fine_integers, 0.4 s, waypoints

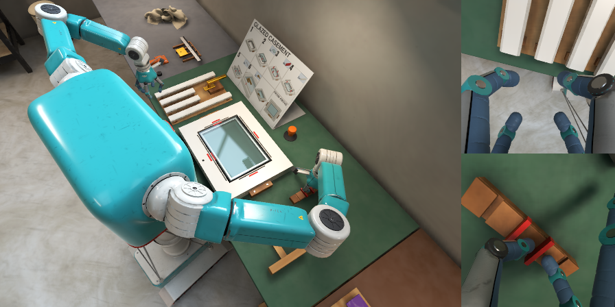R 489 -385 25, 1 0 -100, 98 -21 1, 15, tips 0 -14 123, 92 0 112, 0 14 123, -96 0 109. L 293 388 105, 1 -1 -100, 75 -66 1, 58, tips 0 36 123, 35 0 123, 0 -36 123, -35 0 123. Base. Camera -37 -491 967, 36 39 -85, 74 -67 1
48919,-38474,2534,24380,19696,197,1521,0,-1428,12291,9197,0,11223,0,1433,12331,-9586,0,10877,29313,38772,10499,28584,12822,68,5795,0,3567,12296,3508,0,12325,0,-3568,12335,-3525,0,12343,0,0,0

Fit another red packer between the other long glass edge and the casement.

48900,-38412,2345,24388,19700,194,603,0,-1022,12286,9590,0,10831,0,929,12327,-9579,0,10885,29321,38768,10493,28587,12823,65,5789,0,3538,12367,3543,0,12331,0,-3524,12352,-3560,0,12349,5,-2,4
